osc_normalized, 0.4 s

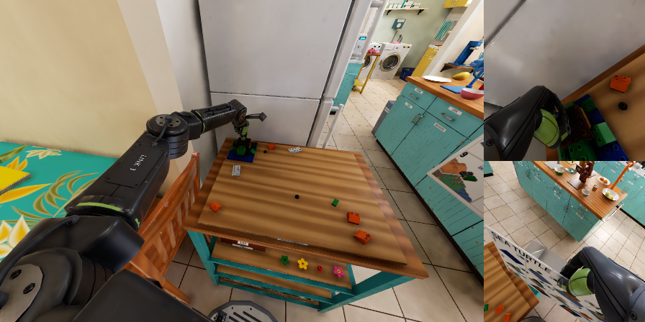R 478 -503 1289, 7 41 -91, 54 -78 -32, 0, tips 14 40 125, 18 53 126, 4 53 126, -13 51 122, -27 51 109. L 731 294 904, 0 0 -100, -97 -24 0, 0, tips 17 -40 107, 19 -51 108, 7 -44 73, -10 -41 65, -21 -39 58. Base. Head 24 41. Camera 101 32 1359, 69 30 -66, 40 -92 0

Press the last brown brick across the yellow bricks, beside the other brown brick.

[0.000, 0.000, 0.000, 0.000, 0.000, 0.000, 0.99, 0.000, 0.000, 0.000, 0.000, 0.000, 0.000, -0.001, -0.007, -0.007, 0.000, 0.000, 0.000, 0.000, 0.000, 0.000, 0.000, 0.003, -0.034, 0.000, 0.000, 0.000, 1.00, 0.000, 0.000, 0.000, 0.000, 0.000, 0.000, 0.000, -0.001, -0.017, 0.000, -0.006, -0.013, -0.001, -0.003, -0.009, 0.000, 0.000, 0.000, 0.000, 0.000]
